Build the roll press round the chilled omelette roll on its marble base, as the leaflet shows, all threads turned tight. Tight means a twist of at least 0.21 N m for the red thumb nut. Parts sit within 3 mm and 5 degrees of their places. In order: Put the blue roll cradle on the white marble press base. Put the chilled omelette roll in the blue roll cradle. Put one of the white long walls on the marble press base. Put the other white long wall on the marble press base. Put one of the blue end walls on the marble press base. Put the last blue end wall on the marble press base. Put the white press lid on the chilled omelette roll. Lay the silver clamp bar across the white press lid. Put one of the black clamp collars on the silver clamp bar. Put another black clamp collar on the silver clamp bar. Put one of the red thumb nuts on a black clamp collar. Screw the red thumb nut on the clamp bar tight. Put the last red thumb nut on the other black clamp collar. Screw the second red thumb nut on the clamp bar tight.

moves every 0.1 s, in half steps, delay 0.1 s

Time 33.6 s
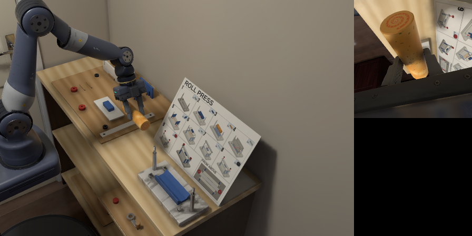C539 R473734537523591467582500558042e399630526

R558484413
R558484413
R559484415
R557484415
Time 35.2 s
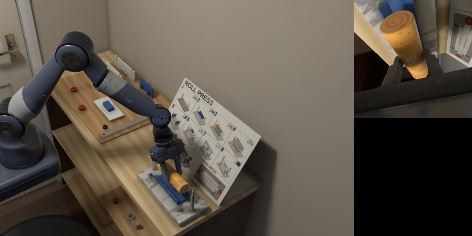C539 R508758483524591466582500558042e430647506

hold
R498498500
R498498500
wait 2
R496498503
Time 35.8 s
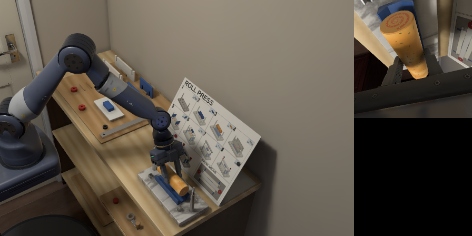C539 R508760483524591466582499557042e432648506

hold
hold
hold
R498500500
R498502498498500498500
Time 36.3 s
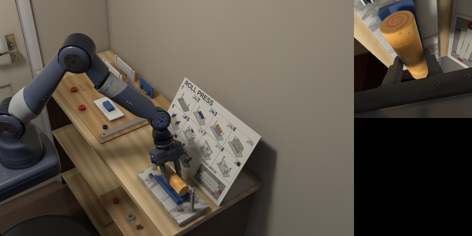C539 R508760484524591466582499557042e432648506

R498506498
R498508498
R498508498
R498506498
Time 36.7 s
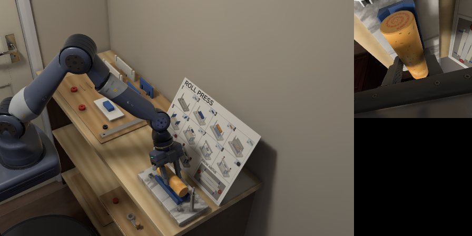C539 R508762483525590465582500558042e433649506

R498506500498500498500
R498508500
R498508500500500500500
R498506498
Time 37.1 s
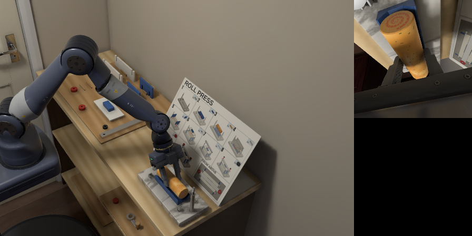C539 R508764483525590465582500558042e434650507

R498502500
R498502500
hold
hold
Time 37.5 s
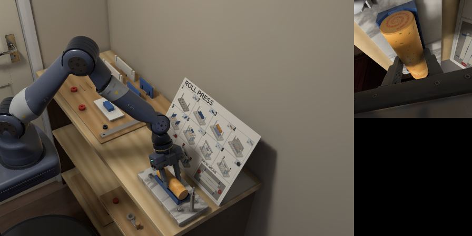C539 R508765483525590465582500557042e434650506

hold
R500498500500500500510
hold
hold
hold
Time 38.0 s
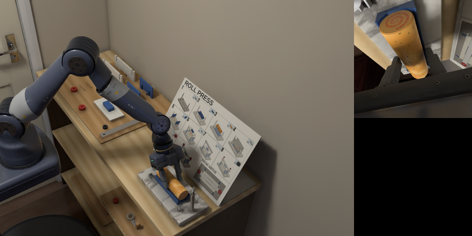C539 R508765483525590465582500557052e435650506

R498496500
R498476500
R498454500
R497440509
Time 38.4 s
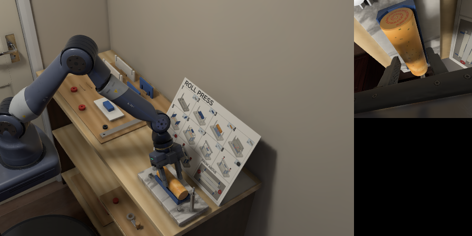C539 R508761483525590465582500557052e434649506

R496440523
R494444550502500502500
R492450572505500503500
R492452586505500505500
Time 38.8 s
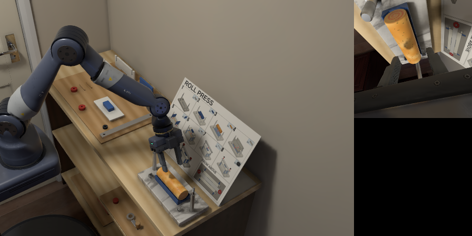C539 R507749491524591466582499558052e427643509

R492452595507500505500
R490456595507500505500
R490456595505500503500
R488460595505500503500
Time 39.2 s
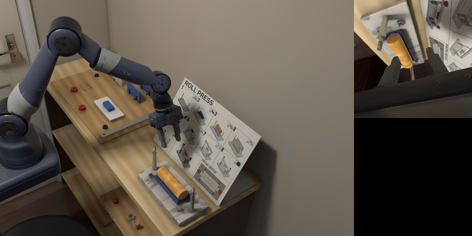C539 R505739511521593470582500558052e422640517

R484462598507500505500
R478470597507500505500
R470478598507500505495
R466488597507500505500
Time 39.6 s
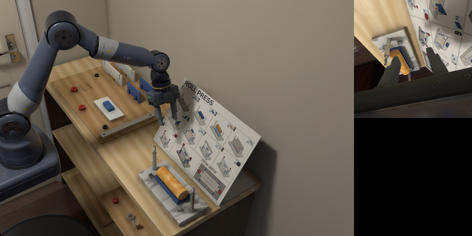C539 R501732533518595474582500558051e418639524

R460494598507500505495
R457504593507500503500
R453508593507500503495
R450510590507500505500
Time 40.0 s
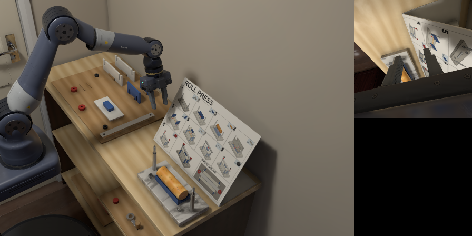C539 R493732554516596478582500558038e415639531

R449512592507500505495
R451512592507500505500
R451512592507500505500
R449512592507500505500
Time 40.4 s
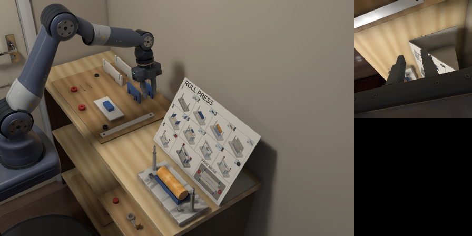C539 R482734575512598483582500557032e413640539

R450512590507500503500
R449512594507498503500
R451512592505498505497
R452510589507500505500
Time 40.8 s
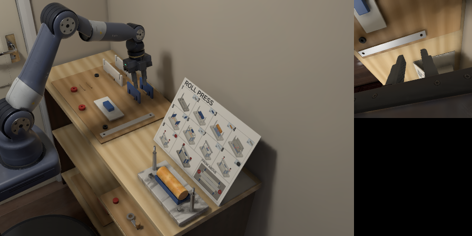C539 R471737596510599486581500558032e410643548

R452512587507500505500
R448512590507500505500
R451512592507500503500
R451510592507500503500
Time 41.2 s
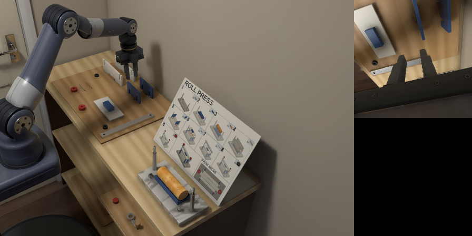C539 R460740616506599490582500558029e408648558

R450510590507500505500
R451510592507500505500
R452512589507500503500
R450512590507500503500
